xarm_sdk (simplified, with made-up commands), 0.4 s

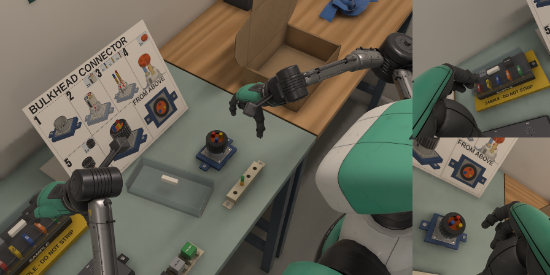R 448 -156 180, 0 1 -100, 98 -20 0, 54, tips 15 -1 125, 15 94 125, 7 43 74, -10 40 66, -21 39 60. L 534 318 253, 0 1 -100, -96 -27 0, 96, tips 15 12 123, 21 -106 124, 4 -106 125, -13 -107 122, -28 -104 102. Camera 25 539 1079, 40 -51 -77, -78 -62 0
right.set_servo_cartesian([448.4, -156.2, 179.6, -179.8, -0.5, 78.5])
right.set_gripper_position(480)
right.move_thumb(14.9, -0.7, 124.6)
right.move_index(15.5, 93.8, 125.5)
right.move_middle(6.6, 43.3, 74.2)
right.move_ring(-9.7, 39.9, 66.1)
right.move_little(-21.5, 38.9, 59.6)
left.set_servo_cartesian([533.6, 318.4, 252.6, 179.9, 0.5, -74.4])
left.set_gripper_position(850)
left.move_thumb(15.1, 12.0, 123.1)
left.move_index(21.1, -105.7, 124.2)
left.move_middle(4.0, -106.2, 125.3)
left.move_ring(-12.5, -106.9, 121.5)
left.move_little(-28.1, -104.4, 102.2)

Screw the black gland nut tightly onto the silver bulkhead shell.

finish()
